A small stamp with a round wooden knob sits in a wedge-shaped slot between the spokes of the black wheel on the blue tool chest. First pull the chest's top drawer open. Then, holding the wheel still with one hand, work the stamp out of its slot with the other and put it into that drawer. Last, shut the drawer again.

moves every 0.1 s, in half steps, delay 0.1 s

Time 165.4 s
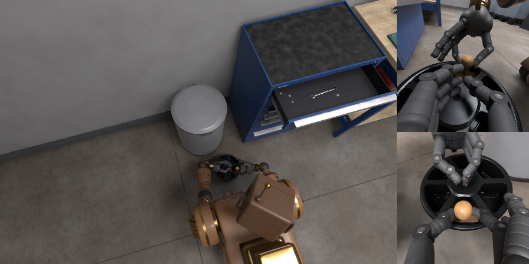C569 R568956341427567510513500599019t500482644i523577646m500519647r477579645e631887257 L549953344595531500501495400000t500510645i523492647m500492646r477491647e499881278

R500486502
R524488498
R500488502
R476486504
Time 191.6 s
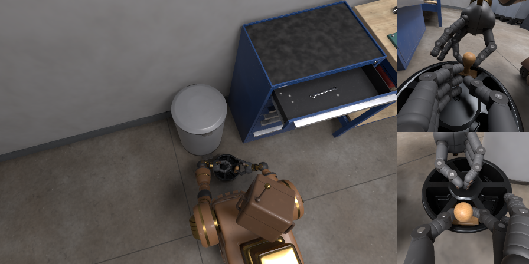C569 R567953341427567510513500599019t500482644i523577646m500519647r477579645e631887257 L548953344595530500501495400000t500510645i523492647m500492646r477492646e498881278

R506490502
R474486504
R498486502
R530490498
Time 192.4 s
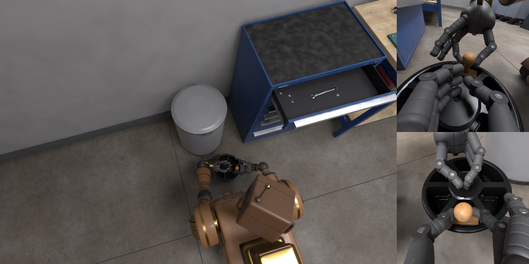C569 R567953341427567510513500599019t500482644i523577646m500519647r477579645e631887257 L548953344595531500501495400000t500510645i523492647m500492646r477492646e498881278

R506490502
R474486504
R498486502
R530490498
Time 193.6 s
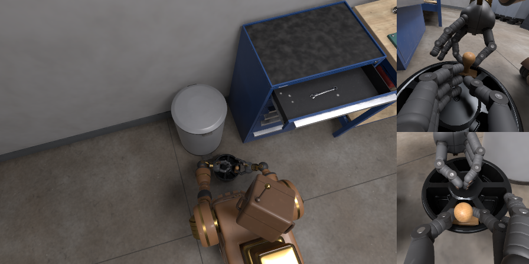C569 R567953341426567510513500599019t500482644i523577646m500519647r477579645e631887257 L548953344595530500501495400000t500510645i523492647m500492646r477492647e498881278

hold
R504492496 Lr500493503
hold
hold
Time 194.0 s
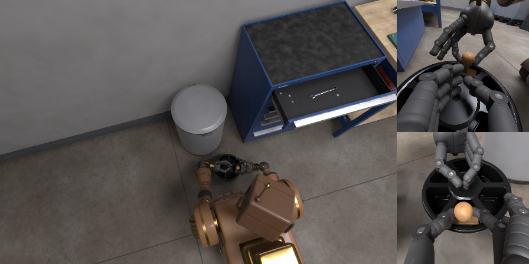C569 R568952341427567510513500599019t500482644i523577646m500519647r477579645e632887257 L549952344596530500501495400000t500510645i523492647m500492646r477491647e499881278

R504496498500504500500 L498510498498500502500
R502496498500508500500 L498514498496500504500
R502496498500508502500 L496518496r500493502
R504496498500508502500 L494520496498498504500
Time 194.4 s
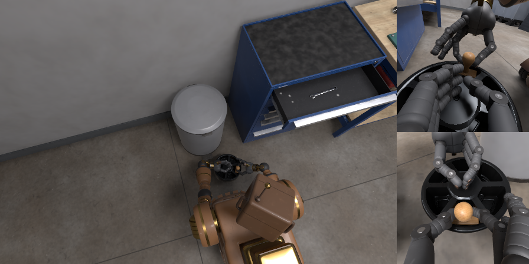C569 R568953341427567512517500599019t500482644i523577646m500519647r477579645e632886255 L550953344595530499501494400000t500510645i523492647m500492646r477493647e498880280

R516494498
R520490498 Lr500491503
R496488504
R472486506
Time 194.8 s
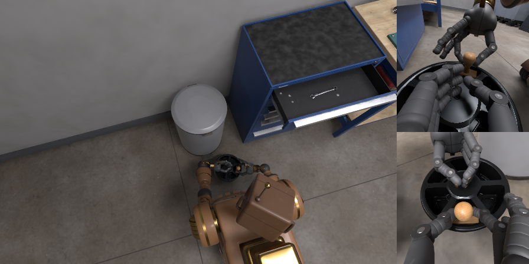C569 R569954341427567514518500598019t500482644i523577646m500519647r477579645e633886255 L550954345596530499502493400000t500510645i523492647m500492646r477493647e498880281

R496488502 Lr500491503
R528490498 Lr500490503
R506490502 Lr500489503
R476486506 Lr500490503
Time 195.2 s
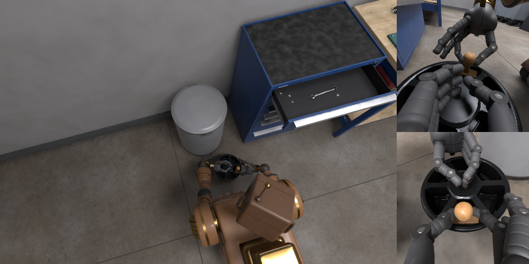C569 R569954341427567514519500598019t500482644i523577646m500519647r477579645e633886255 L549954345595530500502494400000t500510645i523492647m500492646r477492646e498880280

R496488502
R528490498
R506490502
R476486506 Lr500491504
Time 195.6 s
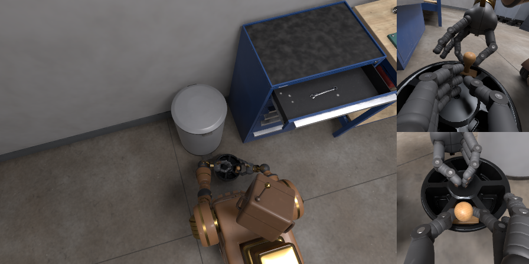C569 R569954341427567514519500598019t500482644i523577646m500519647r477579645e633886255 L549954345595530500502494400000t500510645i523492647m500492646r477491646e498880280

R496488502
R526490496
R504490500
R476486506
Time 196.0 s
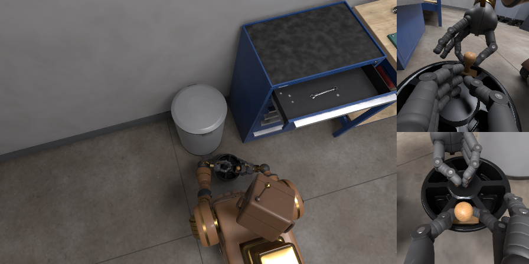C569 R569954340427567514519500598019t500482644i523577646m500519647r477579645e633886254 L549953345595530500502494400000t500510645i523492647m500492646r477491647e498880280

R496486502
R526490498
R504492502
R474488506
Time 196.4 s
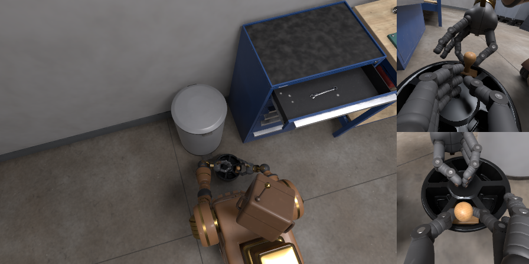C569 R569954341427567514519500598019t500482644i523577646m500519647r477579645e633886255 L549954345595530500502494400000t500510645i523492647m500492646r477491647e498880280

R496486502
R526490498
R506490500
R476486506
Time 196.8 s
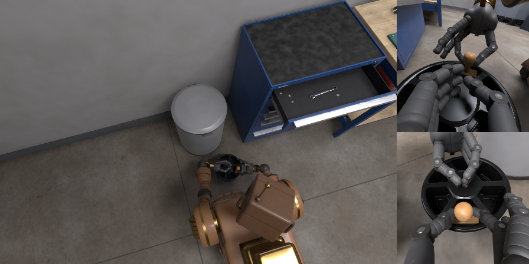C569 R569954341427567514519500598019t500482644i523577646m500519647r477579645e633886254 L549953345595530500502494400000t500510645i523492647m500492646r477491647e498880280

R496486502 Lr500492503
R526490498
R504492500
R476486506
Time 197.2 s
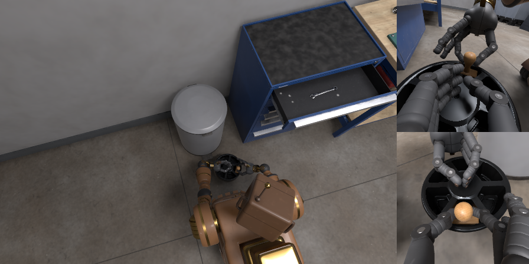C569 R569954341427567514519500598019t500482644i523577646m500519647r477579645e633886254 L549954345595530500502494400000t500510645i523492647m500492646r477491647e498880280

R496486502
R526490498
R504492500
R476486506
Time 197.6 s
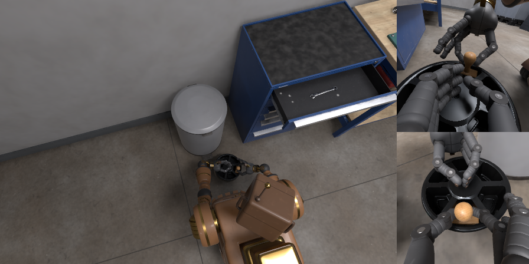C569 R569954341427567514519500598019t500482644i523577646m500519647r477579645e633886254 L549953345595530500502494400000t500510645i523492647m500492646r477491647e498880280

R496486502
R526490498
R506492500
R476486506
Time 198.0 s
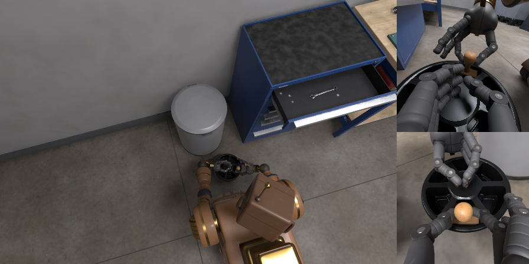C569 R569954341427567514519500598019t500482644i523577646m500519647r477579645e633886254 L549953345595530500502494400000t500510645i523492647m500492646r477491647e498880280

R496486502 Lr500493503
R526490498
R506492500 Lr500492503
R478486504 Lr500493502
